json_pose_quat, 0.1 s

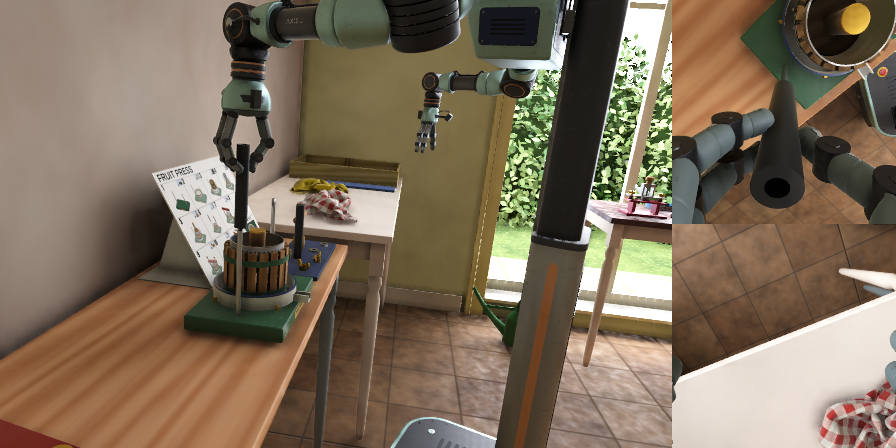R 425 -590 1066, 0 0 -100, 0 100 0, 126, tips 0 -75 146, 12 74 147, -12 74 147. L 405 499 1096, 1 1 -100, -42 -91 -2, 12, tips 0 15 145, 12 -14 146, -12 -14 146. Base. Camera -168 1208 1228, 45 -86 -25, -87 -48 7
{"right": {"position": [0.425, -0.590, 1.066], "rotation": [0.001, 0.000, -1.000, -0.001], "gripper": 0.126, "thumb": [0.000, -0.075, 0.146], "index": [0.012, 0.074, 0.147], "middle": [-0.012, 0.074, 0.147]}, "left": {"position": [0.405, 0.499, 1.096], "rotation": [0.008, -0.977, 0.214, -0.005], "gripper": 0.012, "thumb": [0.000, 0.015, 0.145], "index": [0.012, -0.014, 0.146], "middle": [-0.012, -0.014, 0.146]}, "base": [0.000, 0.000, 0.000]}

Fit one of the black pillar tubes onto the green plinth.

{"left": {"position": [0.403, 0.499, 1.092], "rotation": [0.009, -0.977, 0.214, -0.006], "gripper": 0.000, "thumb": [0.000, -0.002, 0.137], "index": [0.012, -0.001, 0.141], "middle": [-0.012, 0.000, 0.141]}}
